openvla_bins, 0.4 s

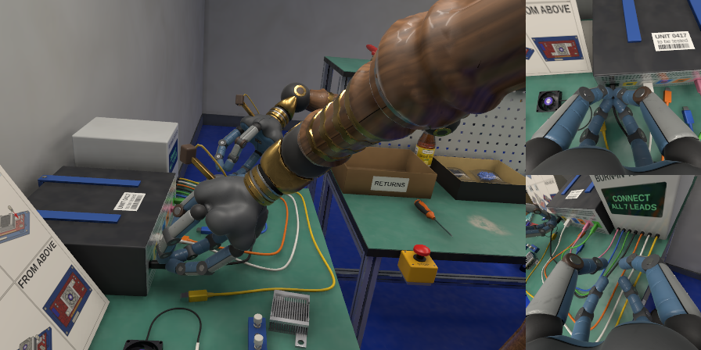R -79 -10 1005, -60 71 -37, 4 48 87, 36, tips 0 -28 179, 28 0 179, 0 27 179, -27 0 179. L -146 130 660, -76 59 28, -44 -78 45, 6, tips 0 13 179, 13 0 179, 0 -13 179, -12 0 179. Camera 454, 8 -92 -39

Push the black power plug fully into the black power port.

128 128 128 128 128 128 47 128 128 128 128 128 128 128 128 128 128 128 128 136 130 131 128 128 128 0 128 130 127 130 128 128 128 127 128 125 128 128
